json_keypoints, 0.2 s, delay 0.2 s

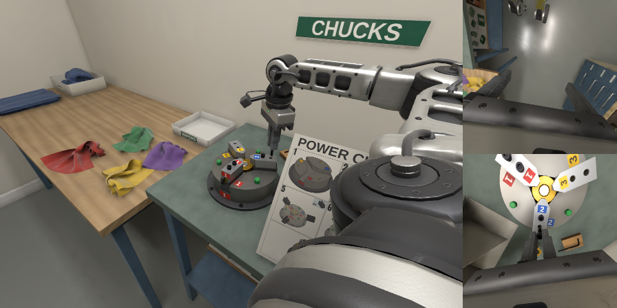R 315 -559 1021, 0 -1 -100, 78 -62 0, 11. L 357 188 1307, 0 0 -100, 0 100 0, 110. Base. Head -53 36. Camera 93 -70 1359, 49 -65 -58, -79 -61 0
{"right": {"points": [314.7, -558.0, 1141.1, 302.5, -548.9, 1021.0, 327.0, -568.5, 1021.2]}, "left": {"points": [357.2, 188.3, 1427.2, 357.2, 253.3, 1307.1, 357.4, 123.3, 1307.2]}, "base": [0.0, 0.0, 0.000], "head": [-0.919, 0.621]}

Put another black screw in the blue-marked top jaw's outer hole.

{"right": {"points": [314.6, -557.9, 1139.5, 307.4, -552.2, 1019.4, 323.0, -564.8, 1019.5]}, "left": {"points": [357.0, 188.4, 1427.1, 356.9, 253.3, 1307.0, 357.2, 123.3, 1307.1]}, "head": [-0.918, 0.620]}
